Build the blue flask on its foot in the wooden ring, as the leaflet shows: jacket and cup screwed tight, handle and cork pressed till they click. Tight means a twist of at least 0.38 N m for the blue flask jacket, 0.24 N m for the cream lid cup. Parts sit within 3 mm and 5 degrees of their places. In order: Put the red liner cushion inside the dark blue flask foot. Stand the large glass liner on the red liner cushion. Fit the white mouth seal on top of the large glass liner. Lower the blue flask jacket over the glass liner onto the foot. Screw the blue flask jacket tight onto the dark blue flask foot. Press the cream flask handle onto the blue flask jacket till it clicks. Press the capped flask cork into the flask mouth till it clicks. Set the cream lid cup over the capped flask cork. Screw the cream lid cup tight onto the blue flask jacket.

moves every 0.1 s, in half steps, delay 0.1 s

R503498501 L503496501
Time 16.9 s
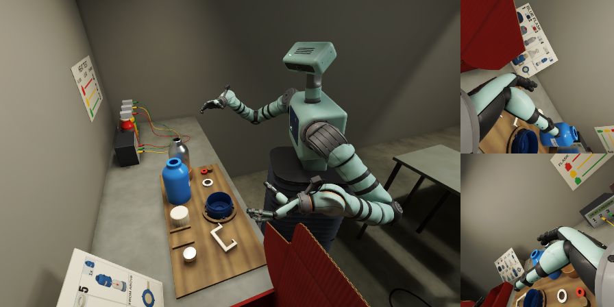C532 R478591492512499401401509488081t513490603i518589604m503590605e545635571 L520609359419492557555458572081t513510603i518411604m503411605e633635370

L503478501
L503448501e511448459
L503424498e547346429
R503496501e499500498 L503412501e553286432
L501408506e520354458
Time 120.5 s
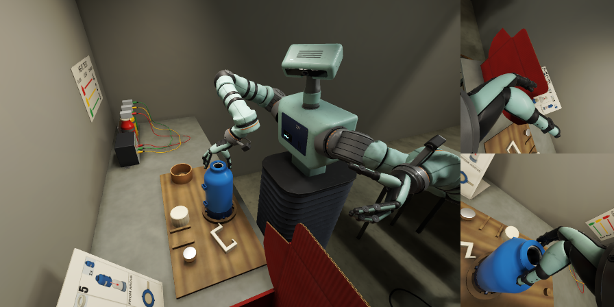C532 R488613405499600500401500484076t513496604i518586605m503583606e492554480 L561569325403492521523458588081t513510603i518411604m503411605e668600360

R499496503499398498500i500497500
R499498503499406498500i500498500
R498498501499418498500
R498496501497438499500
R498498501497460499500
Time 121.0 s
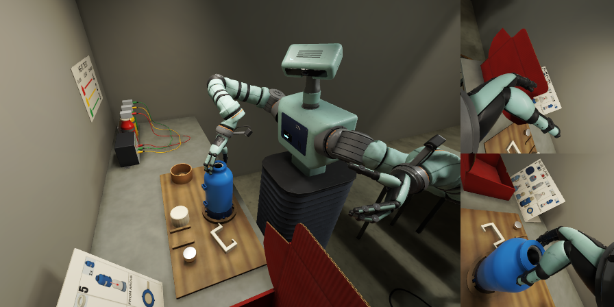C532 R488613405499600500445499417074t513496604i517583605m503583606e484563497 L561569325403492521522458588081t513510603i518411604m503411605e668601360

R501498502499480498500
hold
hold
R499498503500500500500
hold
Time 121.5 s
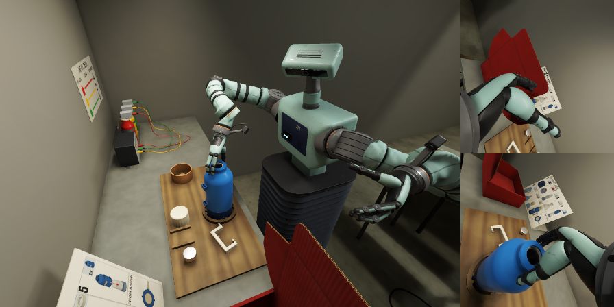C532 R488613405499600499452499412074t513496604i517583605m503583606e483565499 L561569325403492521522458588081t513510603i518411604m503411605e668601360

hold
Rt500503500i500498500m500498500
Rt500505500i500496500m500496500
Rt500505500i500496500m500496500
Rt500505500i500496500m500495500
Rt500505500i500496500m500495500
Rt500505500i500496500m500495500
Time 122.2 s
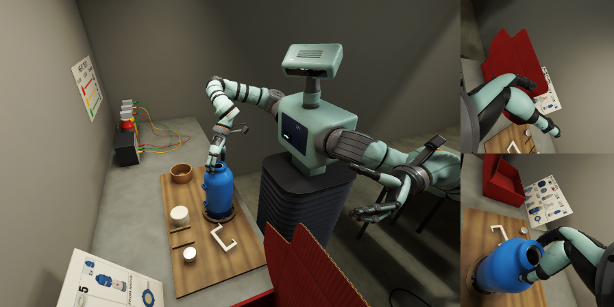C532 R488613405500600500452499412064t513502604i517578605m503578606e483565499 L561569325403492521522458588081t513510603i518411604m503411605e668600360

Rt500499500i500496500m500495500
Rt500499500i500496500m500495500
Ri500501500m500495500
Rt500501500i500501500m500500499
Rt501518500i500490500m500496499
Rt502535495i500478498m500490498
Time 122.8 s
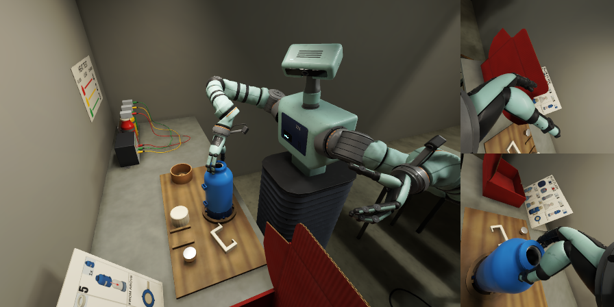C532 R488613405500600500452499412056t513503604i517573606m503571605e483565499 L561569325403492521522458588081t513510603i518411604m503411605e668600360

R502496503500504500500t503545488i500471494m500485497
R502496503500522500500
R502498503500542500500t504544487i499471493m501483496
R504498502500566500500e516474456
R504498502500586500500
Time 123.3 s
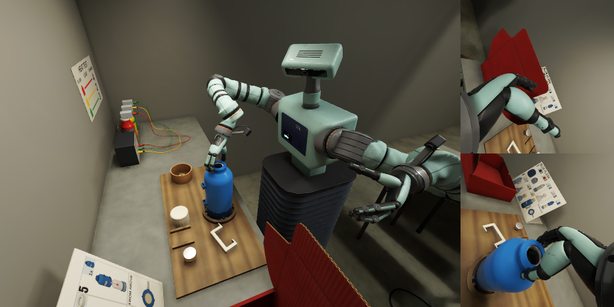C532 R488613405500600500428500431053t511506605i519572605m504571605e485561494 L561569325403492521522458588081t513510603i518411604m503411605e668600360

R502498503500596500500
R504498502500598500500
R504498502501598502500t508544487e540482417
R504498502501596502500
R503498501500586500500
